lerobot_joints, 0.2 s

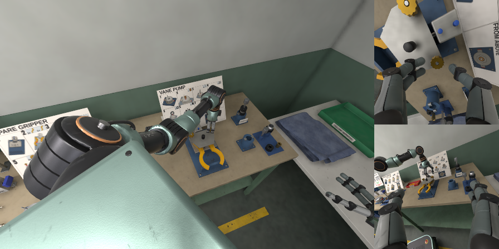R joints 32 18 50 96 -91 12, 600 -177 1147, 16 97 -16, 92 -21 -33, 126, tips 0 -75 146, 12 74 147, -12 74 147. L joints 37 14 52 11 -89 -151, 596 367 995, 0 0 -100, 79 61 0, 46, tips 0 33 145, 12 -30 146, -12 -30 146. Torso joints 945. Base. Head 46 51. Camera 109 55 1701, 44 45 -77, 72 -70 0
{"right_j1.pos": 31.8, "right_j2.pos": 17.8, "right_j3.pos": 50.1, "right_j4.pos": 96.0, "right_j5.pos": -90.9, "right_j6.pos": 12.2, "right_grip.pos": 100, "right_thumb_x.pos": 0.0, "right_thumb_y.pos": -74.9, "right_thumb_z.pos": 145.6, "right_index_x.pos": 11.5, "right_index_y.pos": 73.6, "right_index_z.pos": 146.7, "right_middle_x.pos": -11.5, "right_middle_y.pos": 73.6, "right_middle_z.pos": 146.7, "left_j1.pos": 36.6, "left_j2.pos": 13.9, "left_j3.pos": 52.2, "left_j4.pos": 11.1, "left_j5.pos": -89.2, "left_j6.pos": -151.0, "left_grip.pos": 36, "left_thumb_x.pos": 0.0, "left_thumb_y.pos": 32.9, "left_thumb_z.pos": 145.3, "left_index_x.pos": 11.5, "left_index_y.pos": -30.3, "left_index_z.pos": 146.5, "left_middle_x.pos": -11.5, "left_middle_y.pos": -30.1, "left_middle_z.pos": 146.2, "t1.pos": 945.0, "forward.pos": 0.0, "left.pos": 0.0, "turn_left.pos": 0.0, "pan.pos": 45.8, "tilt.pos": 50.6}

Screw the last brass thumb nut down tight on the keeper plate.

{"right_j1.pos": 31.6, "right_j2.pos": 17.9, "right_j3.pos": 50.5, "right_j4.pos": 96.1, "right_j5.pos": -90.8, "right_j6.pos": 12.4, "right_grip.pos": 100, "right_thumb_x.pos": 0.0, "right_thumb_y.pos": -74.9, "right_thumb_z.pos": 145.6, "right_index_x.pos": 11.5, "right_index_y.pos": 73.6, "right_index_z.pos": 146.8, "right_middle_x.pos": -11.5, "right_middle_y.pos": 73.6, "right_middle_z.pos": 146.8, "left_j1.pos": 30.0, "left_j2.pos": 15.5, "left_j3.pos": 68.2, "left_j4.pos": 13.3, "left_j5.pos": -96.0, "left_j6.pos": -148.3, "left_grip.pos": 63, "left_thumb_x.pos": 0.0, "left_thumb_y.pos": 48.9, "left_thumb_z.pos": 145.3, "left_index_x.pos": 11.5, "left_index_y.pos": -48.3, "left_index_z.pos": 146.3, "left_middle_x.pos": -11.5, "left_middle_y.pos": -47.7, "left_middle_z.pos": 146.8, "t1.pos": 945.0, "forward.pos": -0.1, "left.pos": -0.1, "turn_left.pos": 0.0, "pan.pos": 45.8, "tilt.pos": 50.6}
